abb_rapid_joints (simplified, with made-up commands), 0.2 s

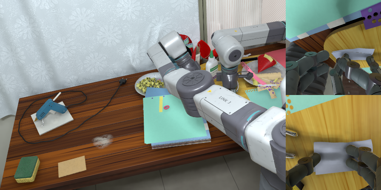R joints 50 54 -51 119 -122 100 113, 438 -216 49, 4 -7 -100, -50 86 -8, 39, tips 0 -29 145, 12 27 146, -12 28 146. L joints 88 -21 -87 21 -80 108 -38, 499 -151 98, -59 5 -81, 10 -99 -13, 13, tips 0 16 146, 12 -15 146, -12 -15 146. Torso joints 178. Camera 24 723 917, 53 -58 -62, -80 -58 -14
T_ROB_R: MoveAbsJ [50.3,53.8,-50.6,119.3,-121.6,99.9,112.7], v10, fine, tool0;
T_ROB_R: g_MoveTo 39.4;
T_ROB_R: Set_thumb [0.0,-29.0,145.1];
T_ROB_R: Set_index [11.5,27.5,146.3];
T_ROB_R: Set_middle [-11.5,27.5,146.1];
T_ROB_L: MoveAbsJ [87.8,-20.5,-87.4,20.8,-79.8,108.5,-37.9], v10, fine, tool0;
T_ROB_L: g_MoveTo 13.4;
T_ROB_L: Set_thumb [0.0,16.0,145.5];
T_ROB_L: Set_index [11.5,-14.5,146.2];
T_ROB_L: Set_middle [-11.5,-14.5,146.2];
Set_torso [177.9];

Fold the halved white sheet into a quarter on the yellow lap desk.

T_ROB_R: MoveAbsJ [51.5,52.8,-52.2,120.3,-125.1,102.4,114.1], v40, fine, tool0;
T_ROB_R: g_MoveTo 62.5;
T_ROB_R: Set_thumb [0.0,-43.0,146.1];
T_ROB_R: Set_index [11.5,39.5,147.3];
T_ROB_R: Set_middle [-11.5,40.5,147.1];
T_ROB_L: g_MoveTo 14.0;
T_ROB_L: Set_thumb [0.0,16.5,145.4];
T_ROB_L: Set_index [11.5,-14.9,146.4];
T_ROB_L: Set_middle [-11.5,-14.9,146.4];
